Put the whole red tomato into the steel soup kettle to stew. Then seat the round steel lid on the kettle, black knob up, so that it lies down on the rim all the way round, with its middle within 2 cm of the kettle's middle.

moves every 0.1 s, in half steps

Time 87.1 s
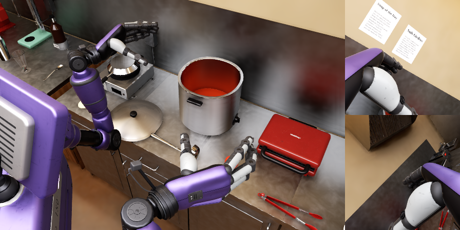C547 R527688396526518595596490475168t526482716i537682718m507683719r478684713l451681680e510693225 L466697551597518483478537410168t526518716i537318718m507317719r478316713l451319680e397815506

R496498498 L496498498
R496492498e505526498 L496494500e497502492
R496482500e509542505 L496482500e481494497
R495468502e511542508 L495468502e471480499
R495454502e511532510 L493454501e472466501
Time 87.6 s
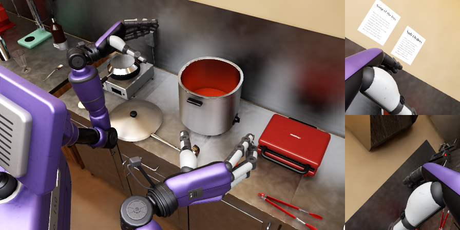C547 R527684396526519595596490475168t526482716i537682718m507683719r478684713l451681680e511697227 L466693551597517483478537410168t526518716i537318718m507317719r478316713l451319680e392812508

R496444500e506522510 L494444499e476458508
R497444501e505516507 L496446498e480456508
R497454501e503510504 L496454500e486462497
R497456501e501506503 L496456500e489466492
R496454500e501506503 L496454500e490466493
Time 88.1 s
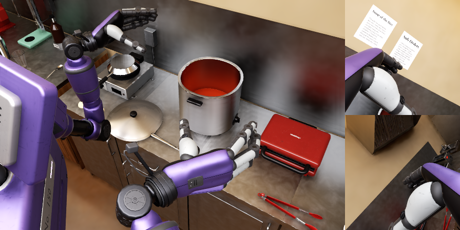C547 R527671396526519595596490476168t526481716i537682718m507683719r478684713l451681680e513695230 L466680551597518483477537410168t526518716i537318718m507317719r478316713l451319680e385799511

R496456500e501504503 L496454500e492464494
R497456501e501502503 L496458500e490464493
R497456501e500504504 L496458500e490466493
R496460500e498508504 L496460500e489468492
R496470500e497514501 L496470500e484474483
